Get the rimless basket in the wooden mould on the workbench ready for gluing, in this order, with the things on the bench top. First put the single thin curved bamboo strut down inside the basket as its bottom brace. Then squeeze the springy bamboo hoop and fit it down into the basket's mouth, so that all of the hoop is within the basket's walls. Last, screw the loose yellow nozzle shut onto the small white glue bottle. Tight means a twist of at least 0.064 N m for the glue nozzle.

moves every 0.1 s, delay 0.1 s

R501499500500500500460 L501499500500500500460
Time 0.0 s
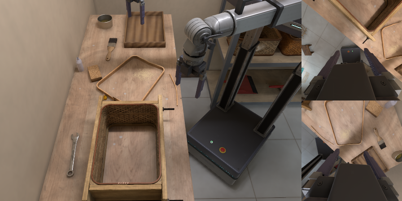C551 R482663505500600500429500570080e507600507 L534663390500600500429500570080e557600400

R500499499499500501460 L501499503500502501460
R497499498498500502460 L500499508501506503460
R494498498497499503500 L499499516501510505460
R492498498496499504500 L499498522502514507460
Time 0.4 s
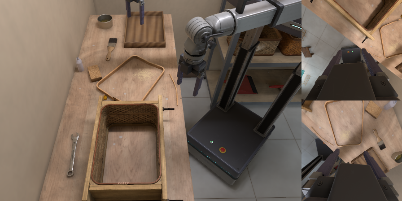C551 R481663505498600498429500570078e507600508 L533663392497600501433498574061e558600401

R491498498495499504460 L499498527502517508500
R490497498495499505461 L499497528502518508500
R489497498495499505500 L498497528502518508500
R490497497495499505500 L498496528502518508500
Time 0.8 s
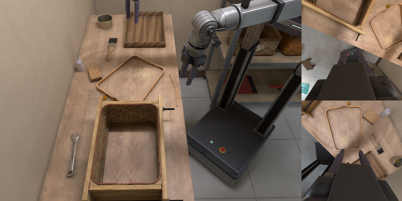C551 R477662504492599491427500569042e507600510 L532662403488599505452490587026e563600408

R490496496494499505500 L499496528503518508500
R490496497494500505500 L499495528503518508500
R490495497495500505500 L499495528502518508500
R490495497495499505500 L499494528502517508500
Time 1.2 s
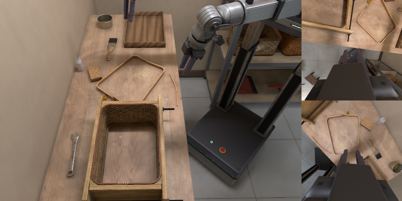C551 R472661503486598483427501568026e506600514 L531661415479597512478483596026e568600415

R490495497495499505500 L499494528503517508500
R490494497495499505500 L499493528503518508500
R490494497495499505500 L499493527502518509500
R490494498494499505500 L500493528502518509500
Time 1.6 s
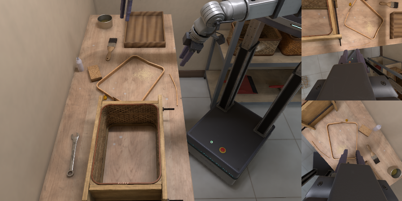C551 R468660502479595476426501567026e506600516 L531659427472594522505479598026e572600420

R490493497494499505500 L500492529502518508500
R490493497495499505500 L500492529503518508500
R490492497495499505500 L500492527503517508500
R490492497495499505500 L500492528502517508500
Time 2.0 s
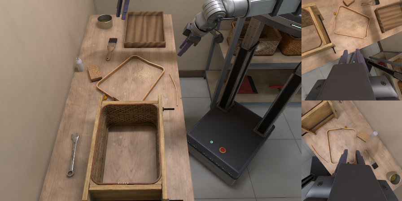C551 R463657502474591469425501566026e505600519 L530656439468589532532478592026e574600425

R491492497495499504500 L500492528502518508500
R490491497495499504500 L501491529502518508500
R490491497495499505500 L501491527503517508500
R490490497494499505500 L501491528503518508500
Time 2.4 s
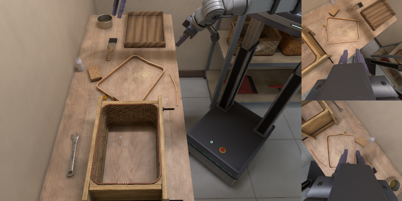C551 R459654501469587462424501565026e504600522 L530653451468585542556481581026e575600429

R491490497494499505500 L501491528502518508500
R490490497495499505500 L501491528502518508500
R490490497495499505500 L501491528502518508500
R490490497495499505500 L501491528503518508500
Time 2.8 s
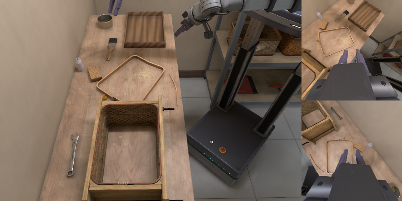C551 R454651500463581455423501564026e503600525 L530650463471580553577486563026e573600434

R490489497494500505500 L501491528503517508500
R491489497494500505500 L502492527503517508500
R491489497495499505500 L502492526502517508500
R492490497496499504500 L502493522502515507500
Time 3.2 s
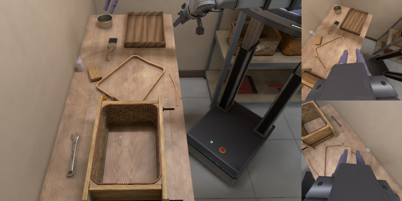C551 R450647499458575448422500563026e501600528 L530647475476575562591494541026e570600439

R494491498497499503500 L502494518502512505500
R497494498497500502500 L501496511501507503500
R499496498 L501497505501504502500
hold
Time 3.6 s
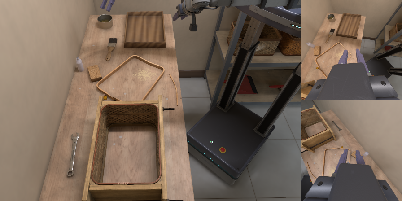C551 R447645498456571445422500562026e500600530 L530645481481572566596500528026e567600442

R501498499
hold
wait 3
R502499498 L502499499
R502498498 L502499498
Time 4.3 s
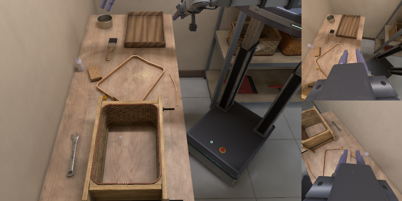C551 R447644498456571445422500562026e500600530 L530645482481572567596500527026e567600442

R502498498
hold
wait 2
R501500499 L501501499
R501504499e500505500 L501504499e500505500
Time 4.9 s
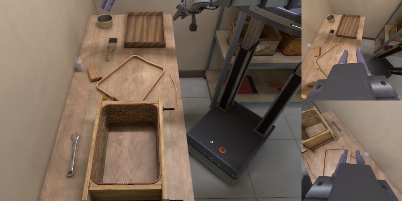C551 R447644498456571444422500562026e500600529 L531645481481572567596500527026e567600442

R501508499e500509500 L501508499e500509500
R501511499e500513500 L501512499e500513500
R501515499e500517500 L501516499e500517500
R501519499e500520500 L502519499e500520500
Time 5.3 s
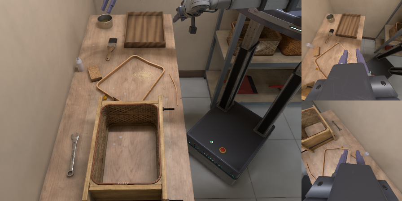C551 R447648498456571445422500562026e500603529 L531648481481572567596500527026e567603442

R501522499e500522500 L501522499e500522501
R501525499e499523499 L501525499e500523502
R501528499e498524498 L501529499e499524503
R501527499e499523499 L501528500e500523503
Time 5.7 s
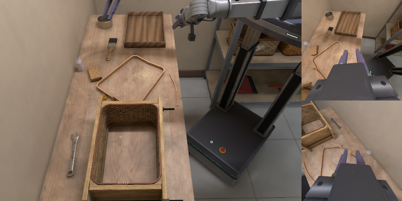C551 R447657498456571445422500562026e500612529 L531657481482572567596500527026e567612442

R501525499e500523500 L501526500e500523502
R501525500e500523500 L501526499e500523501
R501525500e500523500 L501525499e500523500
R501526499e500523499 L501526499e500523501
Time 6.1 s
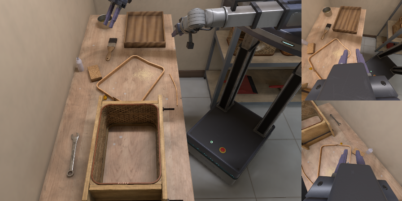C551 R447667498457572445422500562026e500622529 L531668481482573566596500527026e567622443

R501525499e500523499 L501526499e500523500
R501525499e500523499 L501526499e500523500
R501525499e500523500 L501526499e500523500
R501525499e500523500 L501526499e500523500
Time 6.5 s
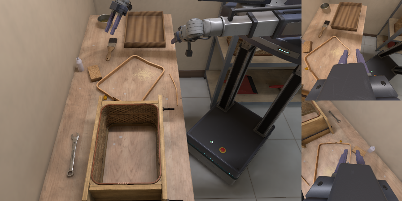C551 R447677498457572446422500562026e499632529 L531678481482573566596500527026e567632443

R501526499e500523499 L501526499e500523501
R501524499e500523500 L501525499e500523500
R501524499e500523500 L501525499e500523500
R501525500e500523500 L501525499e500523500
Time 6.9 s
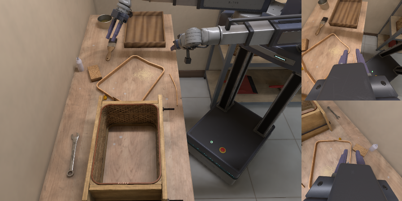C551 R447687498457572446422500562026e499642529 L531688481482573566596500527026e567642443

R501525499e500523500 L501526499e500523501
R501525499e500523500 L501526499e500523501
R501525499e500523500 L501526499e500523501
R501525499e500523500 L501525499e500523500
